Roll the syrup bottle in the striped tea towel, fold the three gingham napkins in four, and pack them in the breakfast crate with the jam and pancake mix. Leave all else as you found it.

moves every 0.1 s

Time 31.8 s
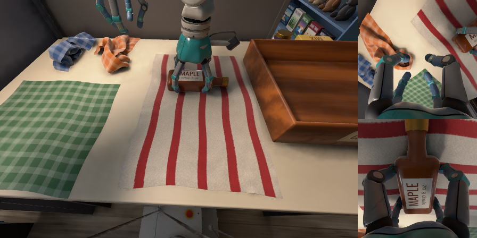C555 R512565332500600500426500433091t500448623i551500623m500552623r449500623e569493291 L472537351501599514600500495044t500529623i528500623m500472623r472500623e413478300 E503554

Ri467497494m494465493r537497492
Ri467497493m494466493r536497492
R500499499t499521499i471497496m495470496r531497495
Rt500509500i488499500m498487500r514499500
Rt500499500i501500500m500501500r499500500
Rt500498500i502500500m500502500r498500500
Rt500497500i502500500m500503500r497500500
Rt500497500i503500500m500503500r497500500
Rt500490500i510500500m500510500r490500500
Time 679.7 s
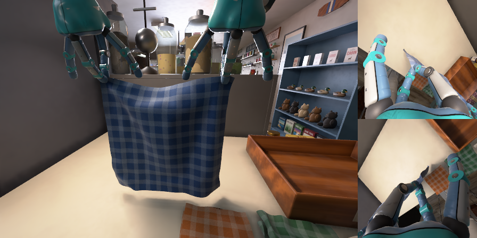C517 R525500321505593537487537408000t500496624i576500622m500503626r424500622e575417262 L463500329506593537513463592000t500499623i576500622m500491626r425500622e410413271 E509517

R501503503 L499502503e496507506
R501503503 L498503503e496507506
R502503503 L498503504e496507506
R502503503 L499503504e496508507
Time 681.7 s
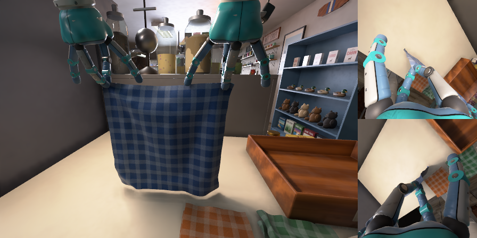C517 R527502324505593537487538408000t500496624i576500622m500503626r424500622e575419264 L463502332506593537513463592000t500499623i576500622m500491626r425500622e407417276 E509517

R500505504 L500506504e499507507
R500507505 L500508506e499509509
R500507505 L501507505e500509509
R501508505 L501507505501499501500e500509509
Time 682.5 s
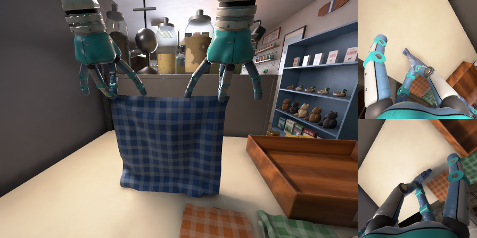C517 R527510329505593537488537408000t500495624i576500622m500503626r424500622e573424269 L463510338505593537513463592000t500499623i576500622m500491626r425500622e407425283 E509517

R501509508 L501509508
R502509509 L502508509
R502509509 L501509509
R501510509 L501509509
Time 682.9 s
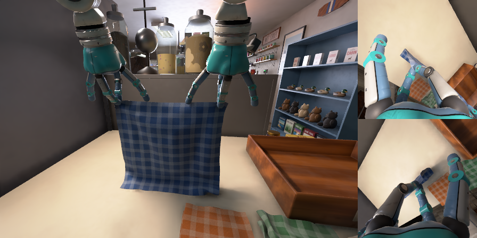C517 R528515333505593537487537408000t500495624i576500622m500503626r424500622e572428272 L464515342505593537513463592000t500499623i576500622m500491626r425500622e408428286 E509517

R501510510 L501510510
R501509510 L502510510
R502509510 L501510510
R502510510 L501509510
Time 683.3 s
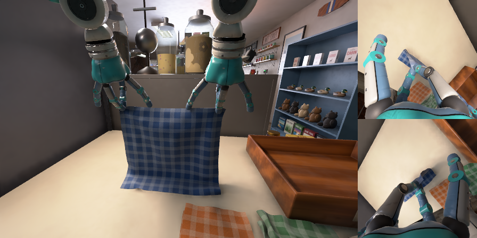C517 R528519338505593537488537408000t500495624i576500622m500503626r424500622e572433275 L465520347505593537513463592000t500499623i576500622m500491626r425500622e411432290 E509517

R501510509 L501509509
R501510509 L502509509
R502510509 L502510509
R502510509 L501509509
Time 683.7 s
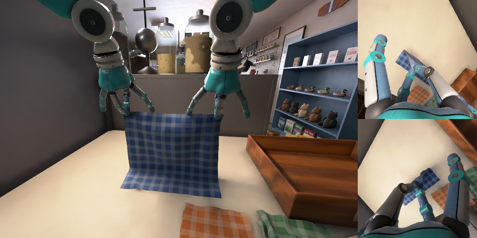C517 R529524343505593537488537408000t500495624i576500622m500503626r424500622e571438278 L465525351505593537513463592000t500499623i576500622m500491626r425500622e413436293 E509517

R501509508 L500509508
R501509507 L501509508
R501509507 L501509508
R501509507 L501509507
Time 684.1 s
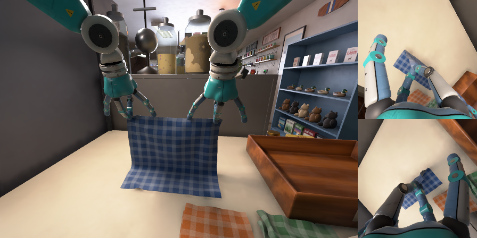C517 R529529346505593537487537408000t500495624i576500622m500503626r424500622e570443280 L466529355505593537513463592000t500499623i576500622m500491626r425500622e415440295 E509517

R501509507 L501509507
R501508507 L501508507
R501509507 L501509506
R501509506 L501508507
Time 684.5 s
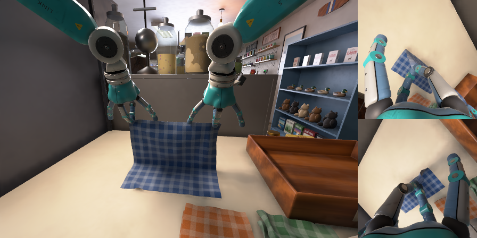C517 R530533350505593537487537408000t500495624i576500622m500503626r424500622e569448282 L466534358505593537513463592000t500499623i576500622m500491626r425500622e417443298 E509517

R501509506 L501509507
R501508507 L500508506
R501508506 L500508506
R501508505 L501509506
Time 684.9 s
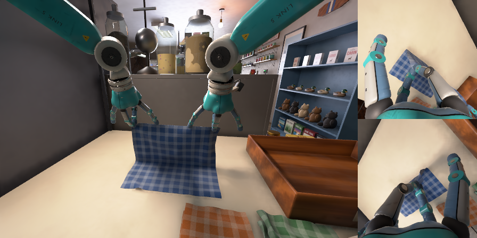C517 R530538353505593537487537408000t500495624i576500622m500503626r424500622e568453283 L467538362505593537513463592000t500499623i576500622m500491626r425500622e419447300 E509517

R501508506 L501509506
R501509506 L501509505
R501508505 L500507505
R501504502 L500504503
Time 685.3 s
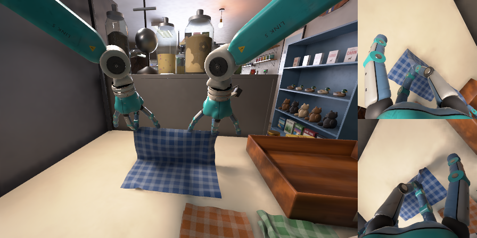C517 R531542355505593537487537408000t500495624i576500622m500503626r424500622e567458284 L467542364505593537513463592000t500499623i576500622m500491626r425500622e420451301 E509517

R500500500
hold
hold
E500501
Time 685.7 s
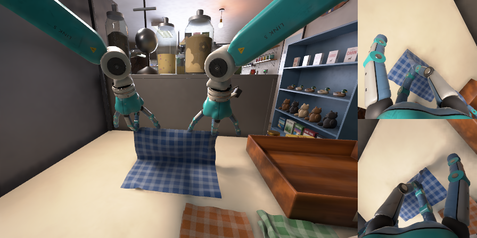C517 R531542356505593537487537408000t500495624i576500622m500503626r424500622e567458284 L467542364506593537513463592000t500499623i576500622m500491626r425500622e421452301 E509517

E504514
E510540
E517568
E521583
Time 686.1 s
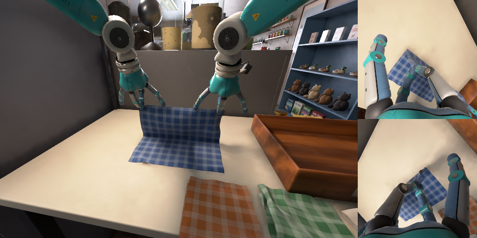C528 R537538355506593537483537409000t500495624i576500622m500503626r424500622e570454282 L473538367507593536518463591000t500499623i576500622m500491626r425500622e424448306 E511527

E519576
E512550
hold
hold
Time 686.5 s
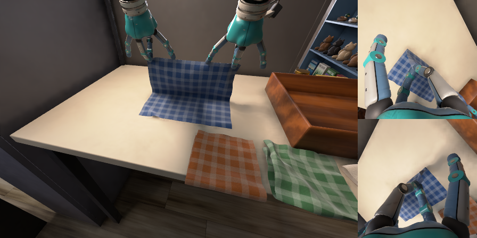C540 R543533355508593536478537410000t500495624i576500622m500503626r424500622e573449280 L481533370509593536522463590000t500499623i576500622m500491626r425500622e429443312 E514540

hold
hold
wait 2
R500502499 L499502498
R500505499 L499506498
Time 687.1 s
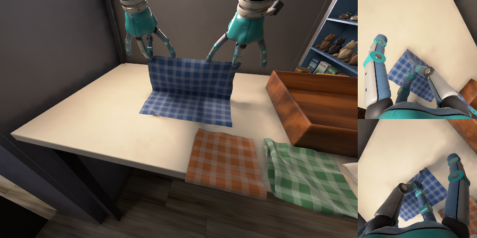C540 R544533355509593536478537410000t500495624i576500622m500503626r424500622e573450280 L481534370509593536522463590000t500499623i576500622m500491626r425500622e429443312 E514540

R500507498 L499508498
R500507498 L499507498
R500507497 L499507496e505501501
R499507497 L499508495
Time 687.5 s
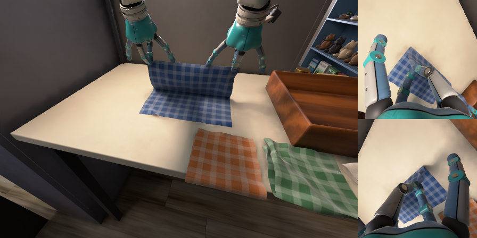C540 R544537354509593536478537410000t500495624i576500622m500503626r424500622e572452281 L481538369509593536523463590000t500499623i576500622m500491626r425500622e430444312 E514540

R499508495 L499507494500499500500
R499508494499500500500 L498508493
R498507492 L497508491499500500500
R498507489499500500500 L497508489
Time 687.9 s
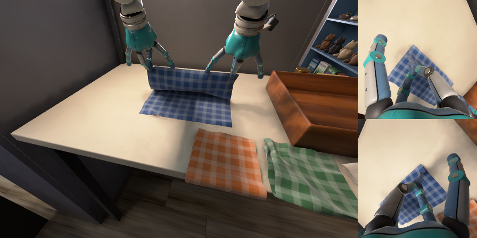C540 R543541352508593535478536409000t500495624i576500622m500503626r424500622e572453281 L480542366509593535522463590000t500499623i576500622m500491626r425500622e430445313 E514540

R497508487499500500500 L497508488499500501500e496505501
R497508487 L497507488499500501500e492507501
R496508488499500500500 L497508488e493507501
R497507489498500500500 L497507489499500500500
